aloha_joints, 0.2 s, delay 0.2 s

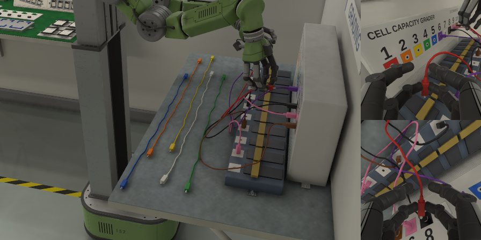R joints 9 -17 57 76 42 -121 -21, 531 -268 190, 30 -5 -95, 56 81 14, 23, tips 19 -19 147, 18 20 147, -18 11 145, -18 -10 145. L joints 10 -24 29 83 97 -67 8, 526 64 175, 66 -72 -20, -75 -62 -24, 23, tips 18 20 147, 18 -19 147, -18 -3 145, -18 19 145. Torso joints 829. Base. Camera 535 -1454 816, -18 81 -55, 97 23 2
[0.172, -0.427, 0.504, 1.442, 1.692, -1.175, 0.142, 0.18, 0.018, 0.020, 0.147, 0.018, -0.019, 0.147, -0.018, -0.003, 0.145, -0.018, 0.019, 0.145, 0.156, -0.293, 0.997, 1.318, 0.728, -2.117, -0.374, 0.18, 0.019, -0.019, 0.147, 0.018, 0.020, 0.147, -0.018, 0.011, 0.145, -0.018, -0.010, 0.145, 0.829, 0.000, 0.000, 0.000]

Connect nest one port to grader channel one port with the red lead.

[0.148, -0.424, 0.404, 1.414, 1.920, -1.045, -0.073, 0.18, 0.018, 0.020, 0.147, 0.018, -0.019, 0.147, -0.018, 0.044, 0.099, -0.018, -0.034, 0.104, -0.091, -0.284, 1.022, 1.273, 0.748, -2.145, -0.368, 0.18, 0.019, -0.019, 0.147, 0.018, 0.019, 0.146, -0.018, -0.039, 0.101, -0.018, 0.039, 0.100, 0.829, 0.000, 0.000, 0.000]
